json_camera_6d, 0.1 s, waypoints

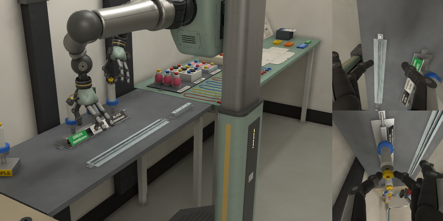R -249 -147 1963, -20 98 -2, 84 16 -52, 23, tips 0 -20 145, 23 79 145, 0 20 147, -23 78 144. L -296 51 1629, 3 93 36, -84 -17 52, 65, tips 0 42 145, 23 -103 129, 0 -41 147, -23 -103 129. Base. Camera 806, -1 -93 -38
{"right": {"position": [-0.249, -0.147, 1.963], "rotation": [0.504, 0.124, 0.855, 0.840, 0.158, -0.518], "gripper": 0.023, "thumb": [0.000, -0.020, 0.145], "index": [0.023, 0.079, 0.145], "middle": [0.000, 0.020, 0.147], "ring": [-0.023, 0.078, 0.144]}, "left": {"position": [-0.296, 0.051, 1.629], "rotation": [-0.542, 0.314, -0.779, -0.840, -0.172, 0.515], "gripper": 0.065, "thumb": [0.000, 0.042, 0.145], "index": [0.023, -0.103, 0.129], "middle": [0.000, -0.041, 0.147], "ring": [-0.023, -0.103, 0.129]}, "base": [0.000, 0.000, 0.000]}

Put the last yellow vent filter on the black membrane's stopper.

{"right": {"position": [-0.249, -0.143, 1.965], "rotation": [0.506, 0.122, 0.854, 0.839, 0.160, -0.520], "gripper": 0.009, "thumb": [0.000, -0.011, 0.142], "index": [0.023, 0.079, 0.144], "middle": [0.000, 0.008, 0.142], "ring": [-0.023, 0.079, 0.145]}, "left": {"position": [-0.296, 0.051, 1.629], "rotation": [-0.542, 0.313, -0.780, -0.840, -0.172, 0.515], "gripper": 0.066, "thumb": [0.000, 0.043, 0.144], "index": [0.023, -0.103, 0.129], "middle": [0.000, -0.041, 0.146], "ring": [-0.023, -0.103, 0.129]}, "base": [0.000, 0.000, 0.000]}
